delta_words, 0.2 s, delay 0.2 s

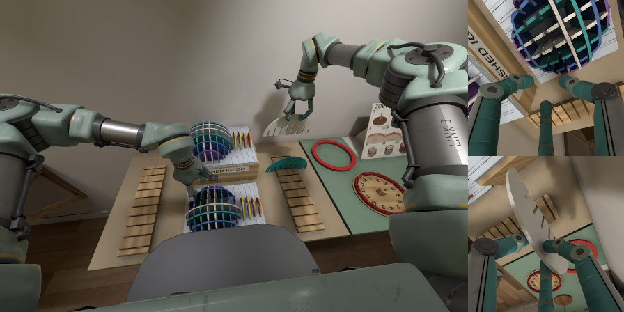R 251 388 561, 0 100 0, 80 0 60, 26, tips 0 -29 146, 3 2 144, -26 15 147. L -141 492 293, 0 99 10, 11 10 -99, 40, tips 0 28 147, 24 -14 147, -24 -14 147. Base. Camera 684, 0 76 65, 100 0 0

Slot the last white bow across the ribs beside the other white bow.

R left 86 up 53 near 72 tipnear 3 close 4t500502500i498498498m502500500 L left 91 up 6 near 50 tipnear 3t500500500i500500500m500500501 B500500500
